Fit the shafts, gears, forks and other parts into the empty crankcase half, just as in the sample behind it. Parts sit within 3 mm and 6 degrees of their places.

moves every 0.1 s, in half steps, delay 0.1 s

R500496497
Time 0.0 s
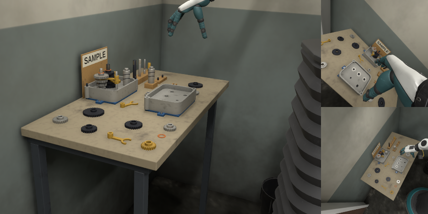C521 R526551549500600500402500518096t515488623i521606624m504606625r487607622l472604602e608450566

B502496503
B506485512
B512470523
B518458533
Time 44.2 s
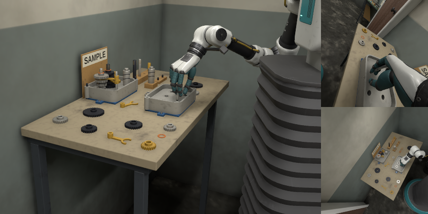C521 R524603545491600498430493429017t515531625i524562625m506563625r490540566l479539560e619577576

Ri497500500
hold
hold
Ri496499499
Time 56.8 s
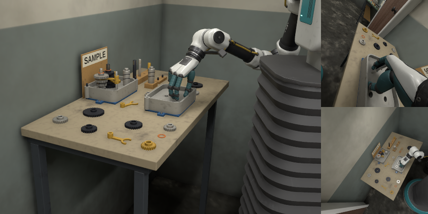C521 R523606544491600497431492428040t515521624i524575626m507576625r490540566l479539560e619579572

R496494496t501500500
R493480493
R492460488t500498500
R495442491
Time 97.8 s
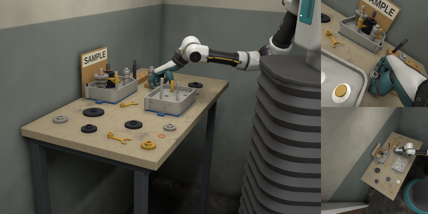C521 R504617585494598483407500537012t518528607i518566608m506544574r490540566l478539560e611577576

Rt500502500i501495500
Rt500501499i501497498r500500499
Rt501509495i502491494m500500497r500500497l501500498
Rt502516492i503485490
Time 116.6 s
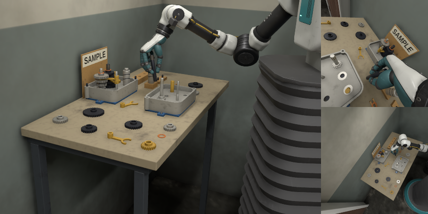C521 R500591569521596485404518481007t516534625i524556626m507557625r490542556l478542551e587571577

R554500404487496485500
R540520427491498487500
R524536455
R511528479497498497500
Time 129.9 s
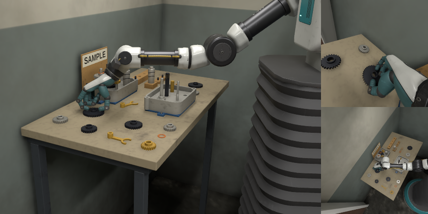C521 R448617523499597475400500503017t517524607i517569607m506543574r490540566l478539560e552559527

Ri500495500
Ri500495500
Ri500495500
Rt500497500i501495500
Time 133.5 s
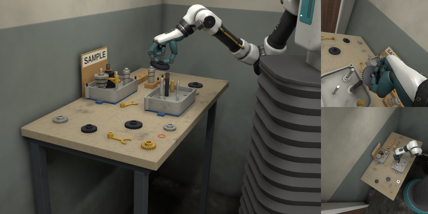C521 R504581557482598492403481482008t517531607i518562609m506545563r490542556l478542551e605577576

hold
hold
hold
hold
hold
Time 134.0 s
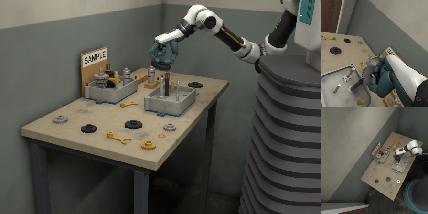C521 R504581557483598491403481482008t517531607i518562609m506545563r490542556l478542551e605576577

R500496497
hold
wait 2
Rt503519490i504480487r500501500
hold
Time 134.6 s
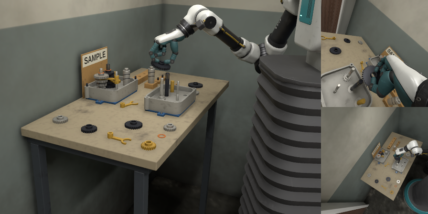C521 R504581557483598491403481482008t517531607i518562609m506545563r490542556l478542551e605576577

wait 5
R500496497
hold
hold
R515504487501504501500
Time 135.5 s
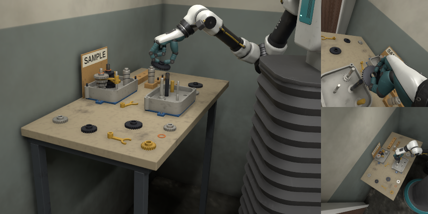C521 R504581557483598491403481482008t517531607i518562609m506545563r490543556l478542551e605576576

R530512476503508500500
R536516471503508500500
R530516476503506500500
R516512485
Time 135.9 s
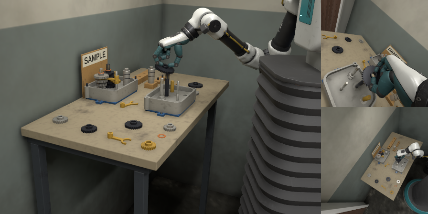C521 R509584553482598493403481486008t517531607i518562609m506545563r490543556l478542551e611582566

R506508495500502500500
hold
R497502500499500499500
R494500500492500488500
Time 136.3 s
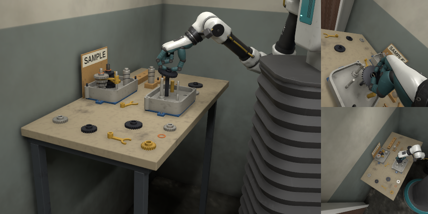C521 R511587553482598494403481487008t517531607i518562609m506545563r490543556l478542551e612583565

R494500500484500476500
R494500502479500470500
R497502503479500470500
R499498501487500482500
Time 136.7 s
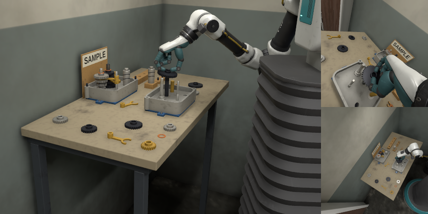C521 R510588553498598482401496489008t517531607i518562609m506545563r490543556l478542551e605578573

hold
hold
R502496496500500500500
R500496497
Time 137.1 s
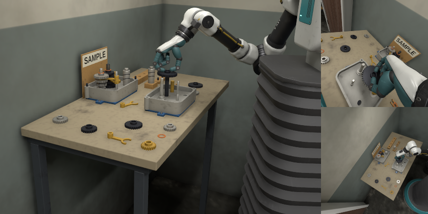C521 R510588553503598478401501489008t517531607i518562609m506545563r490543556l478542551e603577575

R500510497
R500532497
R500552497
R501560499
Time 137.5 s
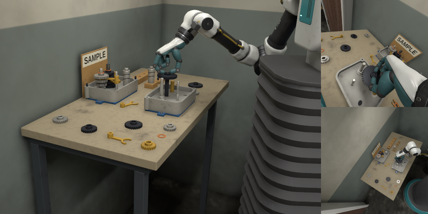C521 R510593553504598478401501489008t517531607i518562609m506545563r490543556l478542551e605579572

R501560499500500500500
R499558499
R499546499
R499528499500500500500
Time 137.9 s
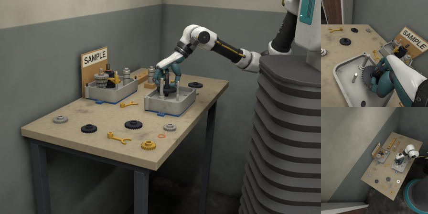C521 R510605553504597478401502488008t517531607i518562609m506545563r490543556l478542551e608581567

R500512497
hold
hold
R499502499t502510495i502489494
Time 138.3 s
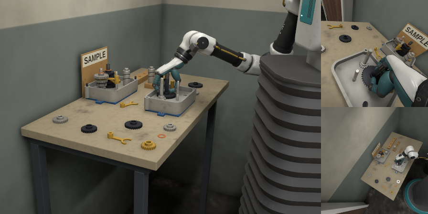C521 R510608553504597478401501488008t517530607i518561609m506545563r490543556l478542551e609582566

Rt500500501i500499500
Rt500498500i500502500
Rt499496501i499504500
R500500497i500504500
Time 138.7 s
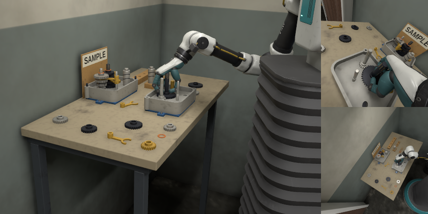C521 R510609553504597478401501488009t518529608i518562609m506545563r490543556l478542551e609582566

Rt500498500
hold
R501482501t500503498i500497498m500498512r500497510l501497508
R501454507t500507497i500494497m500498509r500497508l501497507
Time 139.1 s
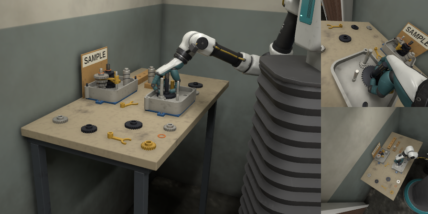C521 R510609553504597478401502488014t517527607i518565609m506545563r490543556l478542551e609582567

R498430525506500500500t501509496i501492496m500500504r500499503l501499503
R497422554511500501500t501508497i501493497m500500497r500500497l501501498
R495438579515498502500t500498502i499503502m500500502r500500502l500500502
R495462597518498503500i499506503m500500505r500501503l500499503
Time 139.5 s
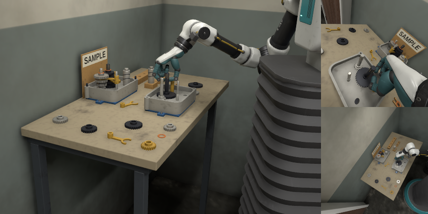C521 R509596561504599483401502489000t518536604i519557605m507543569r490541561l479540555e607572583

R495486603518498503500r500501504
R495496606520500504500r500500502l500500502
R495502609520500504500t500499500
R493502607520498504500
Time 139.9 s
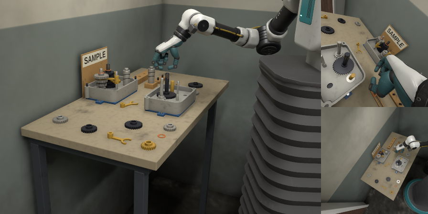C521 R508593581502600495401501488008t517531607i518564608m507544574r490541565l479539559e610559597

R493504607520498504500
R495504606522500504500
R496506607522500504500
R495510609521498503500
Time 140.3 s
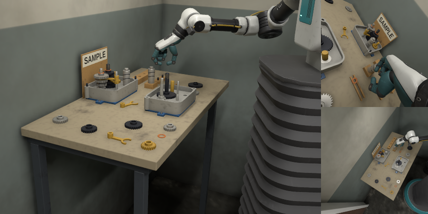C521 R507594608499599511401500487008t517530606i518564608m507544574r490540566l478539560e611545607

R495524603520498504500
R494542593517500504500
R497556572515500502500
R498562540
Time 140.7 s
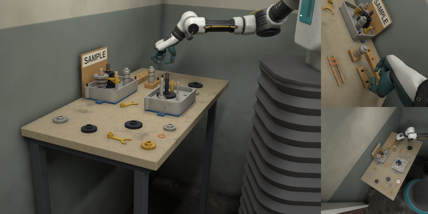C521 R506600628497597522401500486008t517530606i518564608m507544574r490540566l478539560e609547605

R499548514506500500500
R500522500
R501502499
hold
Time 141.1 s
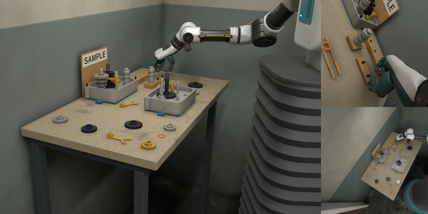C521 R505610633496596527401500486008t517530606i518564608m507544574r490540566l478539560e606555600

hold
hold
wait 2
R503512497
R506526498
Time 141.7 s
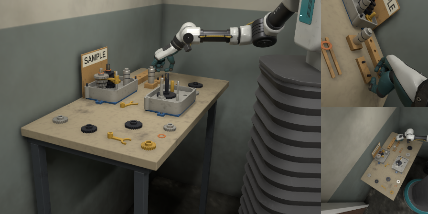C521 R505611634496596527401500486008t517530606i518564608m507544574r490540566l478539560e606556599

R506526498
R501516499
R500506497
hold
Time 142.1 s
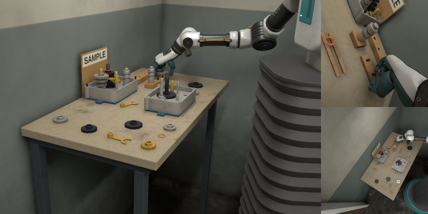C521 R506616634496596527401500486008t517530606i518564608m507544574r490540566l478539560e605558597

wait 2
R501498499t500505500i500495500
hold
Ri501495500
Ri501495500
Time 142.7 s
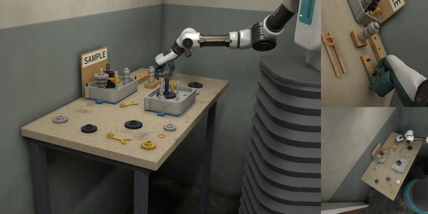C521 R506616634496596527401500486002t517534606i518560608m507544574r490540566l478539560e605558597

Rt500501500i501495500
Rt500497500i500495500
Rt500498499i500499499
Rt500502498i500498498m500500498r500500498l501500498
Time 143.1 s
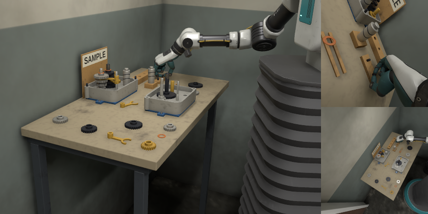C521 R506616634496596527401500486000t517535607i519556609m507544574r490540566l478539560e605558597

Ri501497497m500500497r500500497
Rm500500497l501501497
Rt501503499i501495498m500500497r500500497l501500497
Rm500500497r500500497
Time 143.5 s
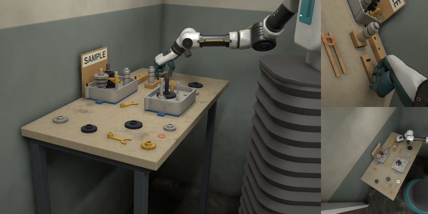C521 R506616634496596527401500486000t517535605i519556607m507544571r490540563l479539557e605558597

Rm500500497l500500498
Rt500503499m500500497r500500497l500500498
Rm500500497l500500498
R503494497i501495497m500500497r500501497l500501498
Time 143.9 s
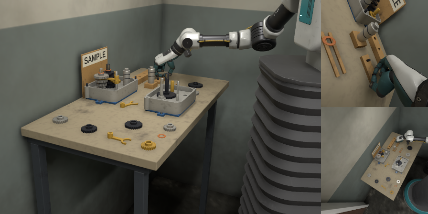C521 R505616634496596527401500486000t518536605i519555608m507544568r490540560l479539555e605558597

R503488497m500500497l500501498
R503482497m500500497r500501498
R501478499m500501498r500501498l500501498
R501476499
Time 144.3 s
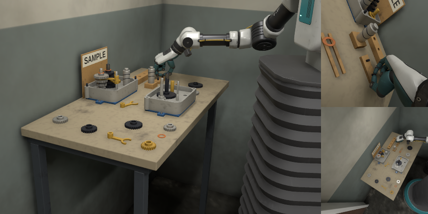C521 R506614633496596527401500486000t518536606i519555608m507544564r490541557l478540552e606557598

R501476499499500501500
R500480497t501504499i501495498r499502499l500501500
hold
hold
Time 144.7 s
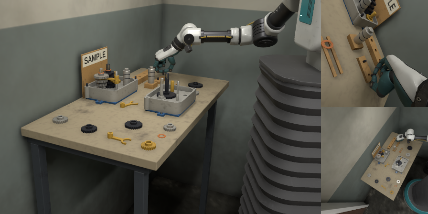C521 R506610634496596526401500486000t517536605i519554608m507545563r490542556l478541551e607555600

Rt500502499i500497498r500500501
Rt500501500m500500502r500499502l501499502
R503494497m500499503r500499503
R503478497m500499504r500499503l501499502
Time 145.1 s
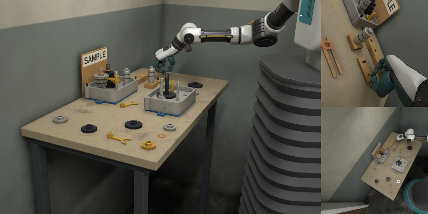C521 R506610634496596526401500486000t517535606i519554608m507545564r490543557l478541552e607554600

R501462499l501499502
R500468497
hold
hold
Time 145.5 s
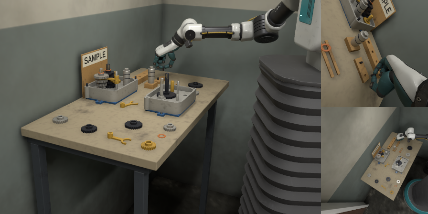C521 R506605634496596526401500486000t517535606i519554608m507544567r490542560l479540554e608551603

R501496499
hold
B500503498
B501512493
B501525486
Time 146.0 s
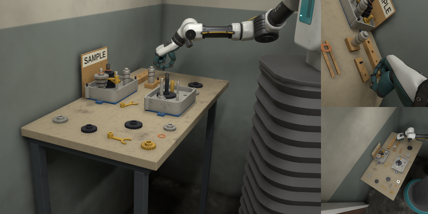C521 R507606633496597526401500487000t517535606i519554608m507544567r490542560l479540554e609551601

B502538479
B503548473
B504556469
B505562466
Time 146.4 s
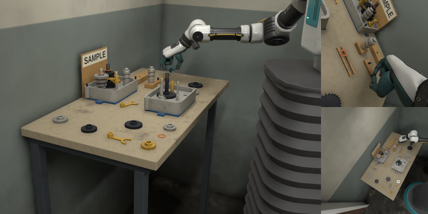C521 R516605623498596526400500493000t517535606i519554608m507544567r490542560l479540554e615551588

B505562465
B505562465
Rt501503499i500498499m500500501r500500501 B504558467
B503551471
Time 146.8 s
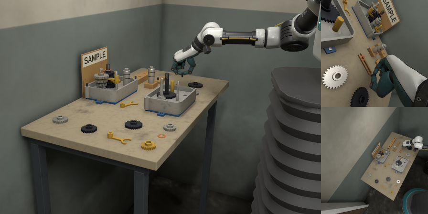C521 R529605604501596526400500505000t517535606i519554608m507544567r490542560l479540554e624551555

B502541476
B502530483
R500500503 B501517490
hold
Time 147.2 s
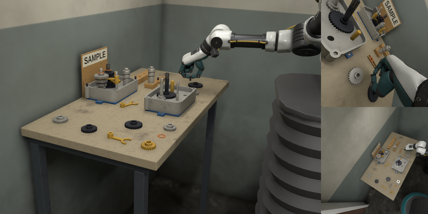C521 R535605595502596527401500511000t518535606i519555608m507544568r490542560l479540555e627551541

hold
hold
hold
hold
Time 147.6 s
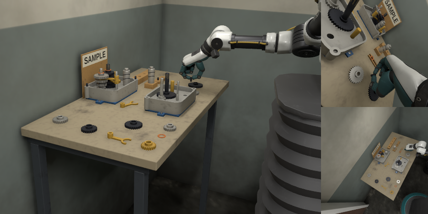C521 R535606596502597526401500511000t518535606i519555608m507544568r490542560l479540555e627551541

hold
hold
hold
hold
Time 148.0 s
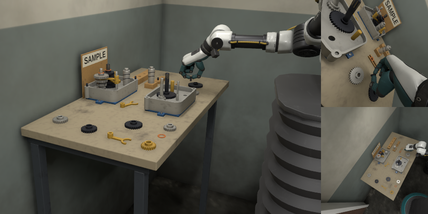C521 R535605595503596526401500511000t518535606i519555608m507544568r490542560l479540555e627551541

hold
R495468491
R490440482499502499500
R475426463495506497500
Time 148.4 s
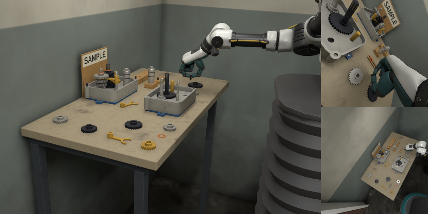C521 R534600594503597526401500511000t518535606i519555608m507544568r490542560l479540555e628548543

R460432442490508495500
R445444426489510496500
R438460418488510495500
R436470415486512493500
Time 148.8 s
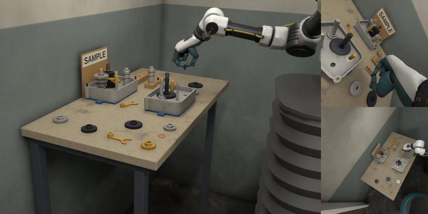C521 R524589580507598518402504518000t518535606i519555608m507544568r490542560l479540555e617555539

R436476415486512493500
R436480412488512495500
R436480412488512495500
R437480414486512493500
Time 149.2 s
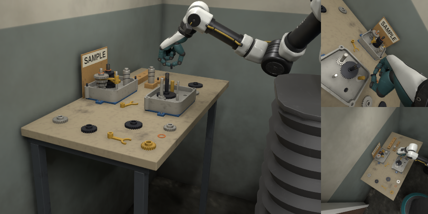C521 R511585562512599508404510526000t518535606i519555608m507544568r490542560l479540555e595566524

R437484414486512493500
R439500415488512495500
R443520420489510494500
R455552433490508495500
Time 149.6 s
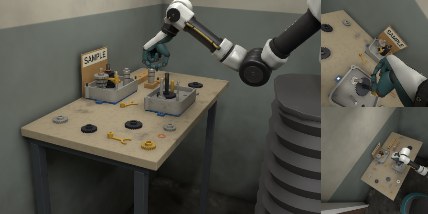C521 R499585546516599498407516532000t518535606i519555608m507544568r490542560l479540555e580569512

R468574451493506498500
R483578472
R494562487499502501500
R500534494
